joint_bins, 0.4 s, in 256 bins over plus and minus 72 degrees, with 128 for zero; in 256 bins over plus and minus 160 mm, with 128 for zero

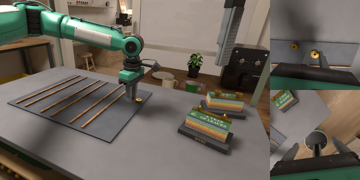R joints 118 27 -90 102 -63 97 -103, 498 -59 334, 0 0 -100, 0 -100 0, 110. L joints 100 62 -109 103 93 -79 -23, 568 372 72, 0 0 -100, -89 -45 0, 25. Torso joints 619. Base. Camera 269 -131 387, 48 76 -43, 86 -51 4

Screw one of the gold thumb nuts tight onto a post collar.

128 128 128 128 128 128 128 255 132 116 129 120 134 125 194 35 128 128 128 128
